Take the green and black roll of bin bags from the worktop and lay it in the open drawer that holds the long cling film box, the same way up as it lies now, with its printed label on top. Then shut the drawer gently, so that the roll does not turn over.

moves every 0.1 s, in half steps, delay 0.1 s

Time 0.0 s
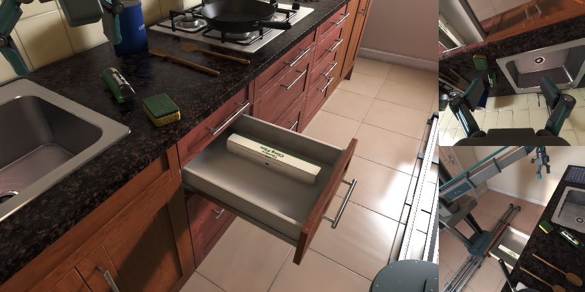C540 R455534334480593531422505437096e490488320

hold
R500500500496516505500
R500500500492540514500
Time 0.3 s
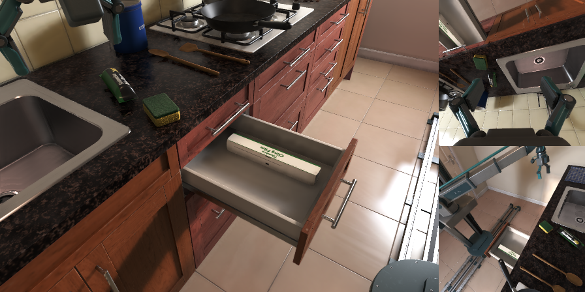C540 R455534334480593531422505437096e490488320

R500500500485572524500
R500500500480598533500
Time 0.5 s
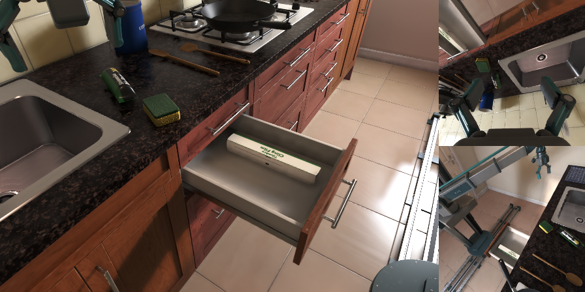C540 R455534334480593531414499449096e490488321

R500500500476614537500
R500500500475620539500
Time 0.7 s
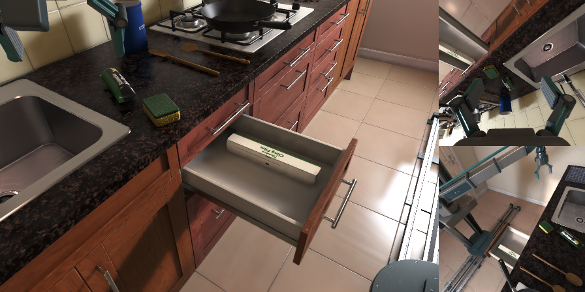C540 R455534334480593531403487479096e490488320

R500500500477612538500
R500500500479600535500
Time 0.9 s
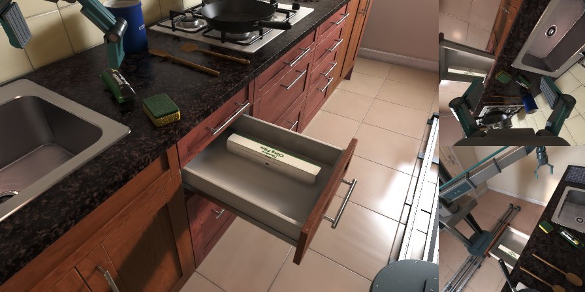C540 R455534334481593531405474517096e490488321

R497506512485576526500
R494514530490552518500
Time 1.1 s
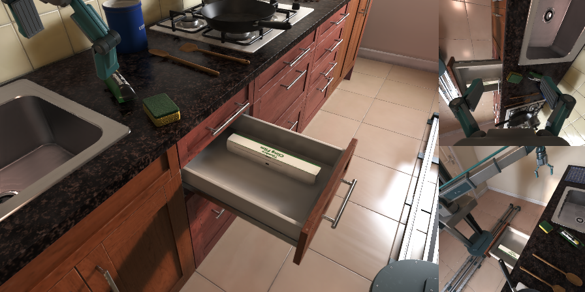C540 R455534334480593531418467546096e490488320

R488522549495536513500
R486528564495534513500
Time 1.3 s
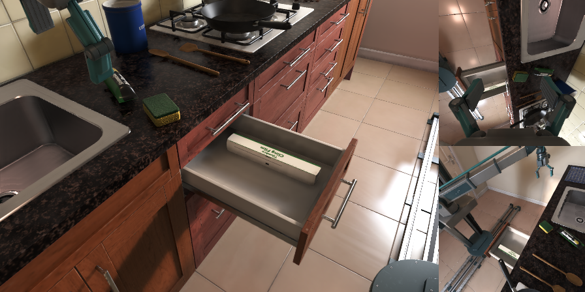C540 R454536339480593532429464561096e489490324

R484530569496538516500
R483530571495540517500
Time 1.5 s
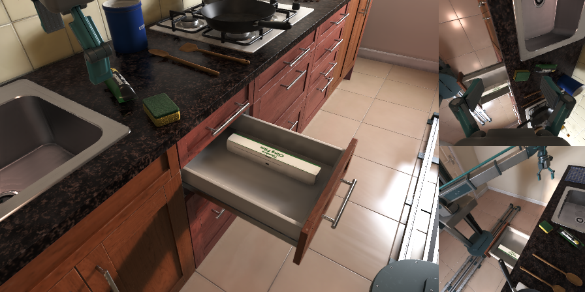C540 R453539345480592532438462569096e488493329

R482530573495540517500
R485532572495540517500
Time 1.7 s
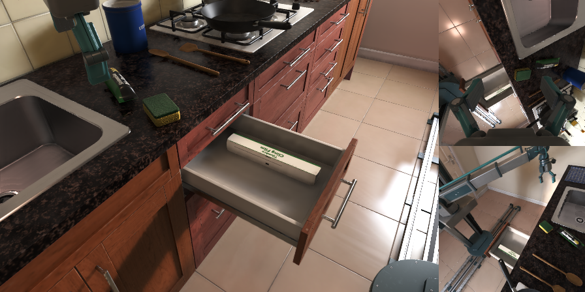C540 R452541350479592533447461575096e488494332

R485534572495540517500
R483534571495540517500
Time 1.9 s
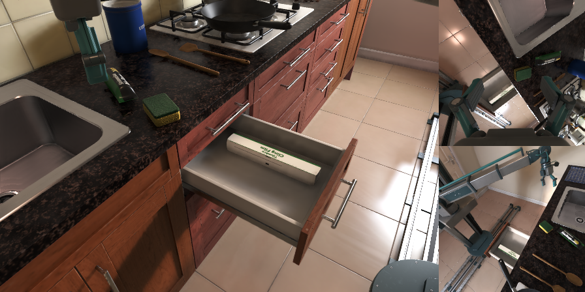C540 R450544356478591534459460582096e487497337

R483532571494540519500
R483532571494540519500
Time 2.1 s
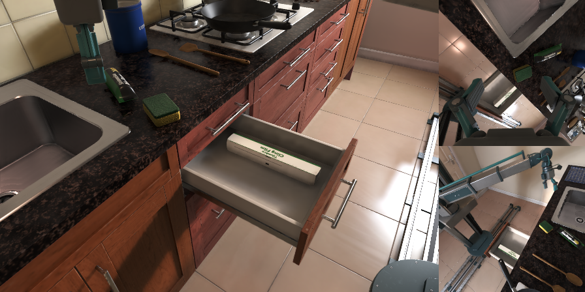C540 R448547364477591536475459588096e485501345

R486534570492538518500
R484534569492538518500
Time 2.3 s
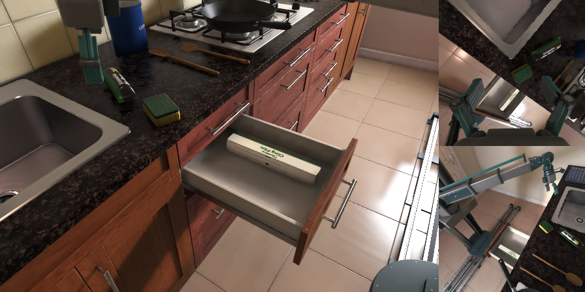C540 R447551371477590537489460591096e485504350

R484534569494538519500
R484534569494540519500
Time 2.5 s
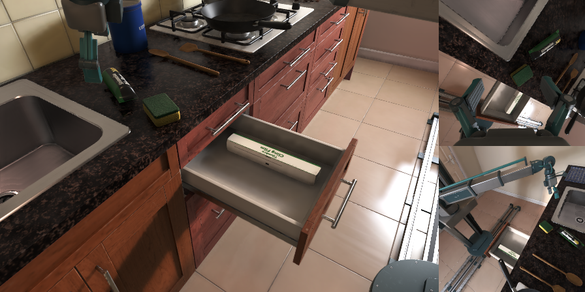C540 R445554377476590537502462592096e484507355

R486536570494540519500
R485536572492538518500
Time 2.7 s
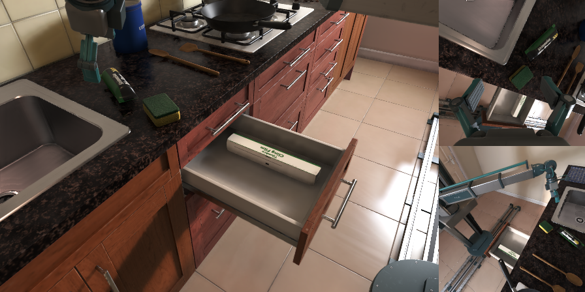C540 R444556382475589538513464592096e483509357

R484536569494538519500
R484538569494538519500
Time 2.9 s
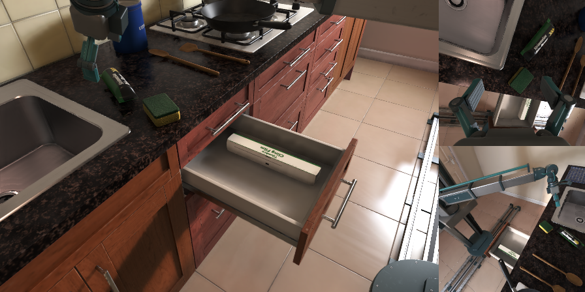C540 R443559388475589539526467591096e482512363

R485538567493538521500
R486538568491538520500
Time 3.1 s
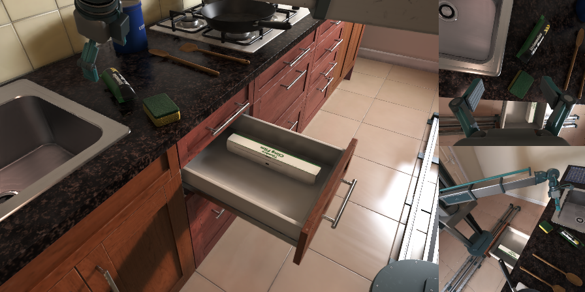C540 R441564396474588541542472586096e480517370

R485538567491538520500
R485540567491538520500
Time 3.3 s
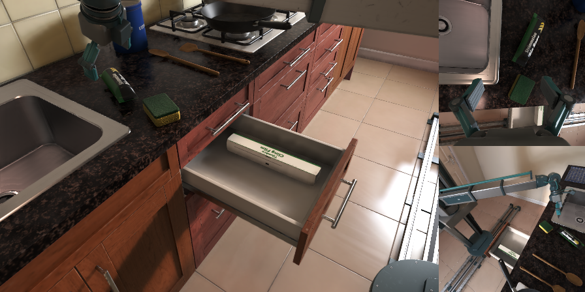C540 R440566401474587541551476583096e480519373

R485540567493538521500
R485542565493538523500
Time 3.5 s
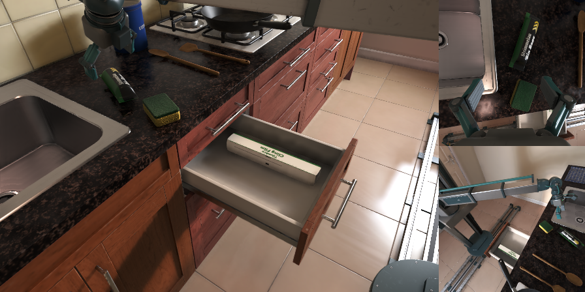C540 R439570407473587542562482577096e479522378

R485542565493536523500
R484542563491536520500
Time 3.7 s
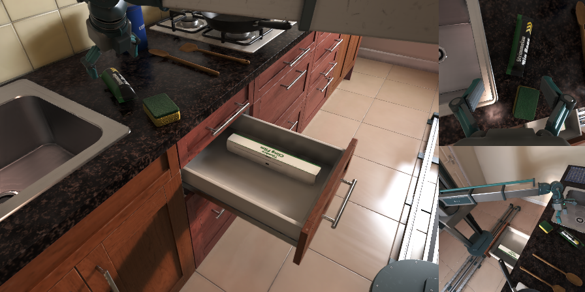C540 R437574413472586544572488569096e478526382

R487538557492530518500
R489534547495524513500
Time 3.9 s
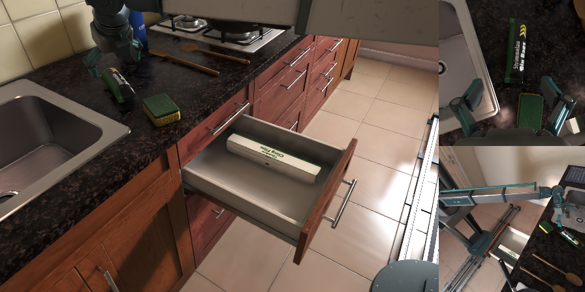C540 R436577418472585544579495561096e477530387

R493524532496514509500
R496512516
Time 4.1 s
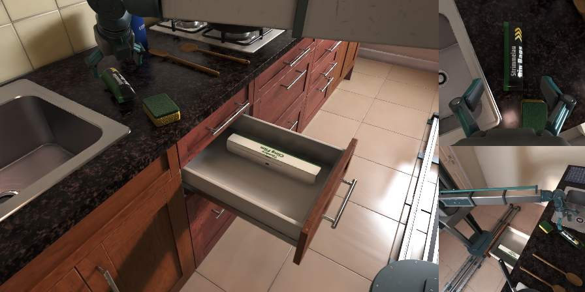C540 R435581423471585545583499555096e476533391

hold
hold
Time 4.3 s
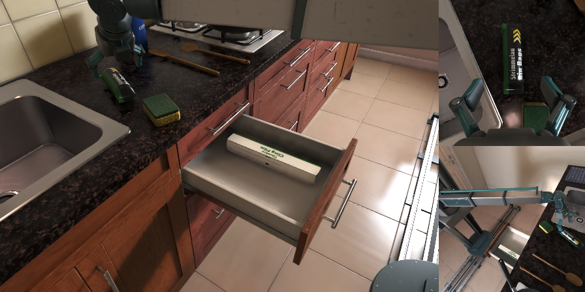C540 R434582424471585545584501554096e475534393

R499502502500500500480
R493516512
R485536524
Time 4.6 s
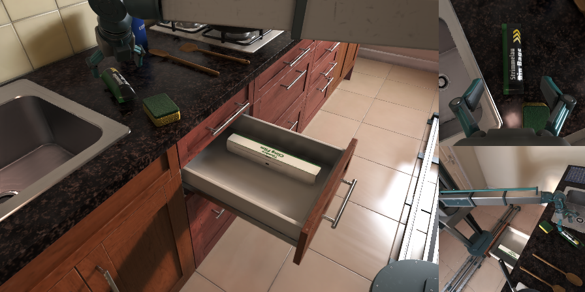C540 R434582424471585545584501554096e475534393

R477558540
R470572550
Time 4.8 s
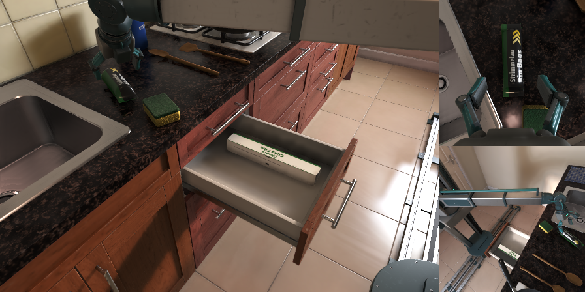C540 R433584426471585545584501554081e474537395

R469570548
R473562543
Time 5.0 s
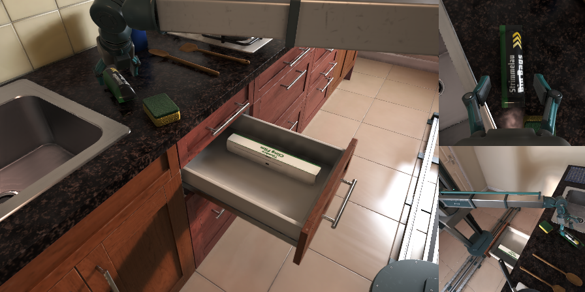C540 R431590430471585545584500554076e472542398

R480546533
R485534524
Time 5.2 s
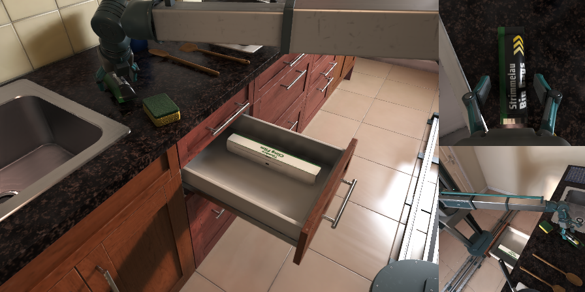C540 R428596434471585545584500554076e469548402

R492520514
R496508505
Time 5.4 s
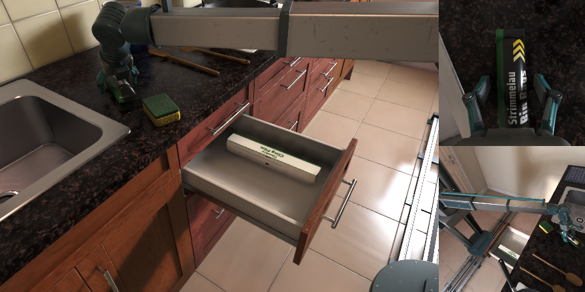C540 R427600437471585545584501554076e467551404

hold
R501500498500500500463
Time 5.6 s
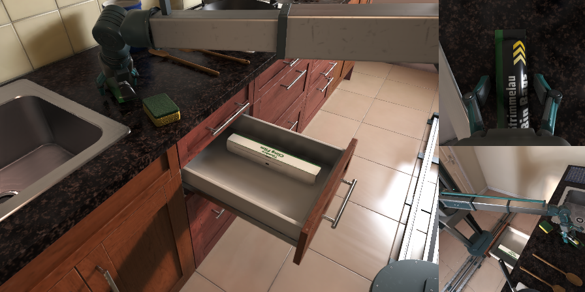C540 R426601437471585545584501554076e467552405

R500500500
hold
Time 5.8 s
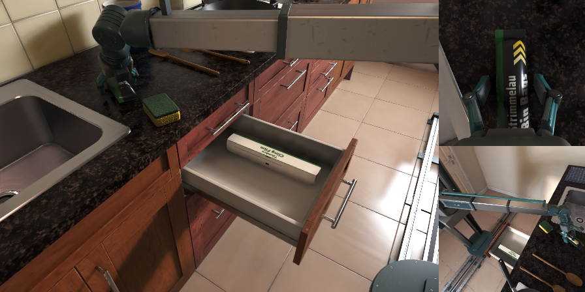C540 R426601437471585545584501554076e467552405

hold
hold
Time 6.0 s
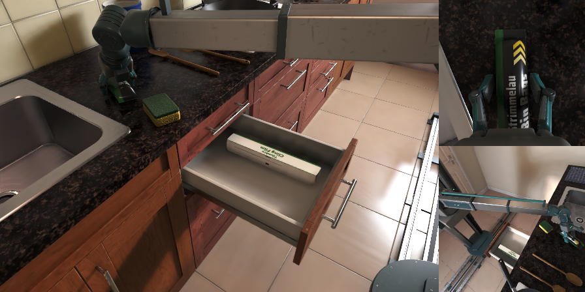C540 R426601437471585545584501554057e467552405

hold
R500496500
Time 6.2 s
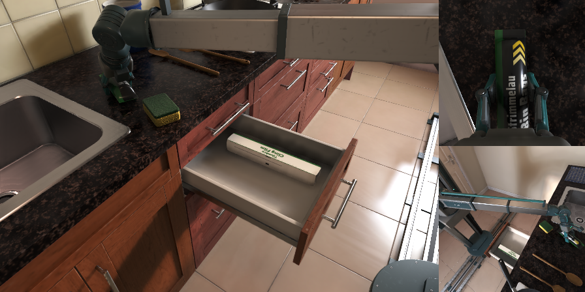C540 R426601437471585545584501554049e467552405

R500476500
R503448499
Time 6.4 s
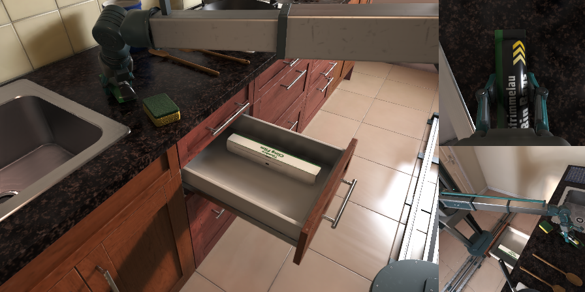C540 R426601437471585545584500554049e467552405

R516420494
R531406489
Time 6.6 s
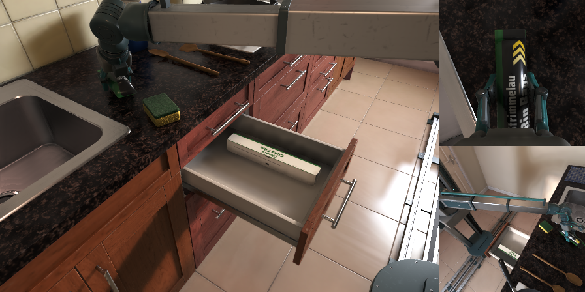C540 R426596437471585545584501554049e467548405

R543416486
R545436486
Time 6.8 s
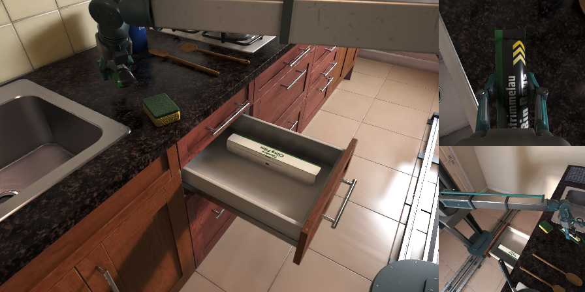C540 R429587436471585545584501554049e469541404

R533464490
hold
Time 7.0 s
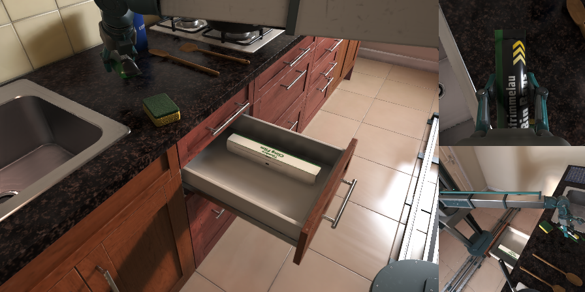C540 R433582435471585545584501554049e473535403

hold
R500498500
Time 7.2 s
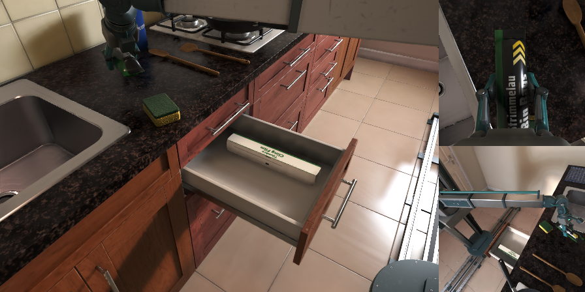C540 R435581435471585545584501554049e475534403

hold
R505498498
R530496491
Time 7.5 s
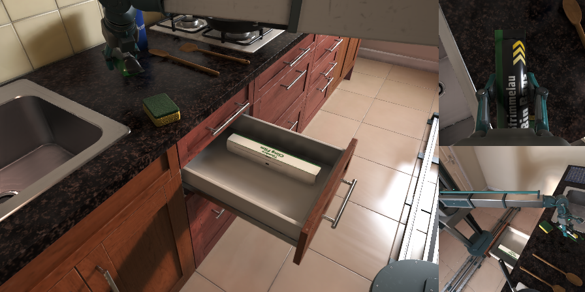C540 R435581435471585545584500554049e475534403

R560494482500498500500
R593492470502494501500
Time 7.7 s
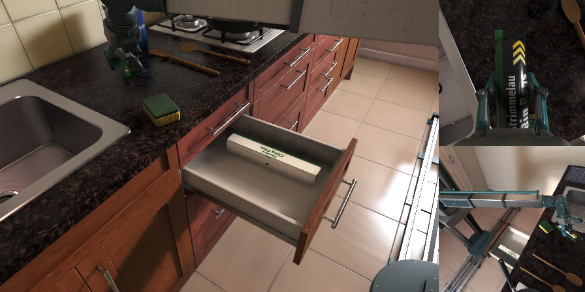C540 R439581433471585545584500554049e480534401

R615492464502492501500
R626492460500490500500
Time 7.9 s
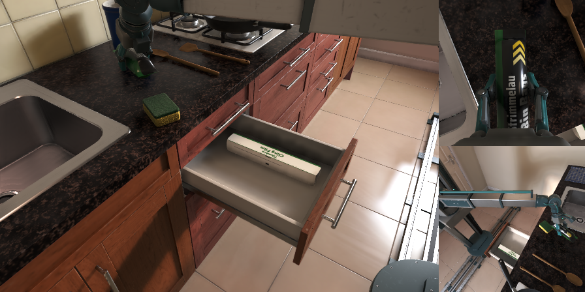C540 R446580431470584545583500556049e484533400

R630492459498488499500
R630492459499486497500
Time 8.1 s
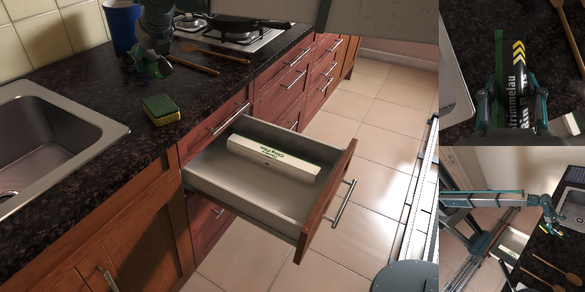C540 R457580427468584544581501558049e497533397

R629494461501486498500
R627496460500488500500
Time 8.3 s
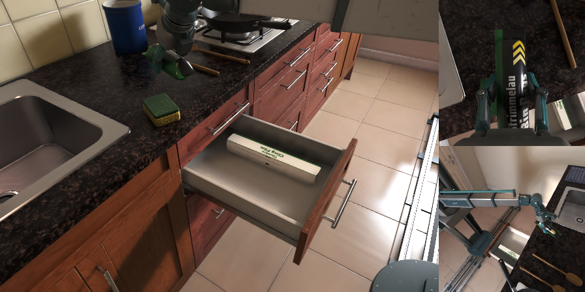C540 R469579424467585542579500562049e509533394

R627500460500488500500
R627504460500488500500
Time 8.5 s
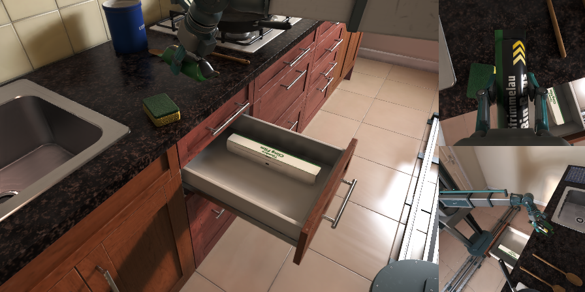C540 R481579420465584541576500565049e522532391

R627510460500486500500
R627522460500486500500
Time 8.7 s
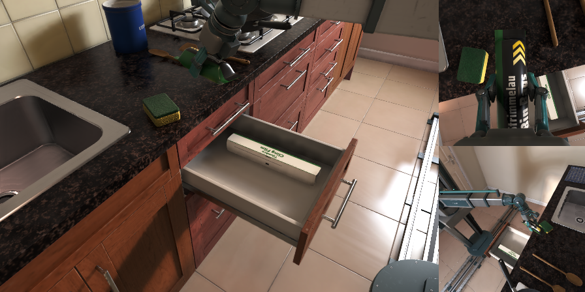C540 R495580416463584539573500569049e540533387

R622536463500486500500
R614556466501488498500
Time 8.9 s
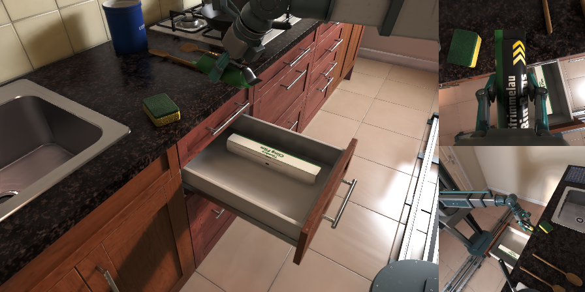C540 R504582413461584538570500571049e547534385

R603574467501488498500
R586594471498488499500
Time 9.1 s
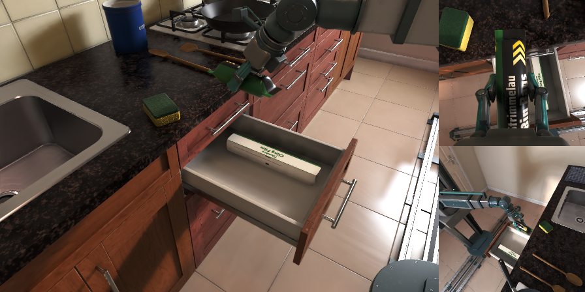C540 R514587410460584536567500574049e558538383

R568606477498486499500
R550618484498486499500
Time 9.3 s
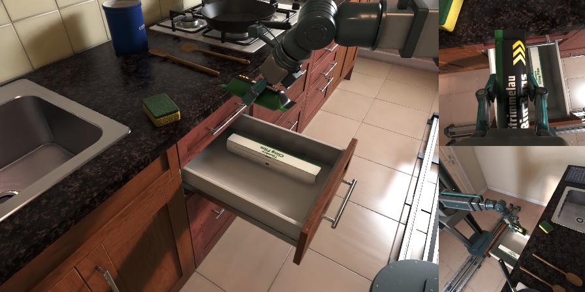C540 R522596408459584535564500577049e567545381

R533626488500488500500
R520630493500490500500
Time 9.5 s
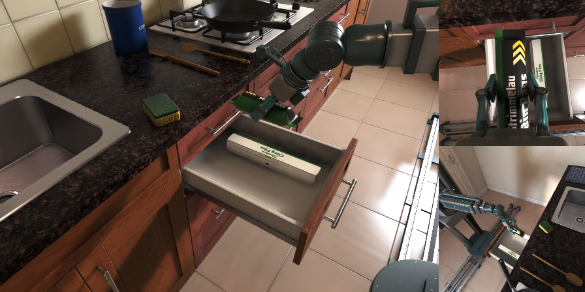C540 R526607406457584532561500579049e573553380

R510632498
R502632501
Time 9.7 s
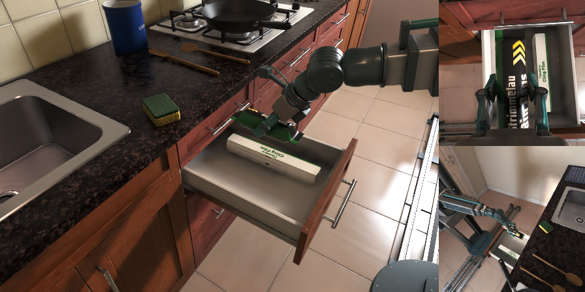C540 R527619406456584531558500581049e575563380

R497632501499498497500
R495632502
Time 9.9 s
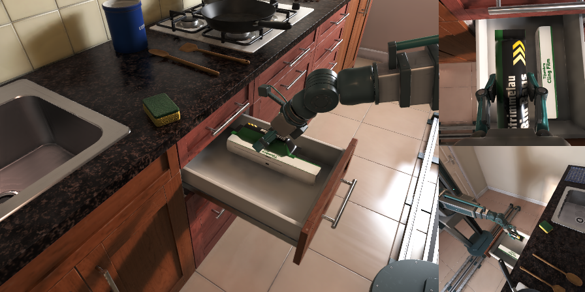C540 R527632406456584531558500582049e575573381

R494632504
R491632507
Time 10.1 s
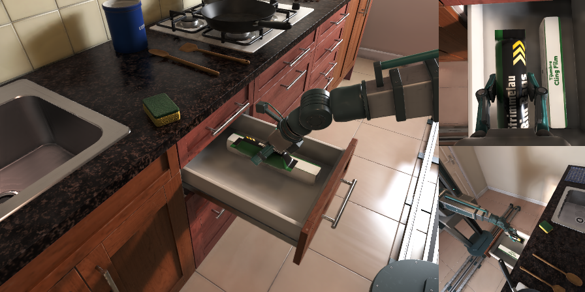C540 R527644406456584531557500582049e574583381

R490626509500500500500
R491610507
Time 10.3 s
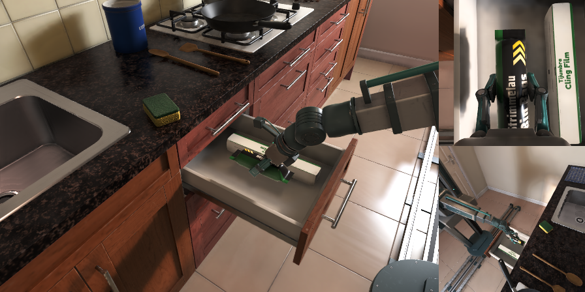C540 R526656407456584531557500582049e572593382

R494590504
R497564501
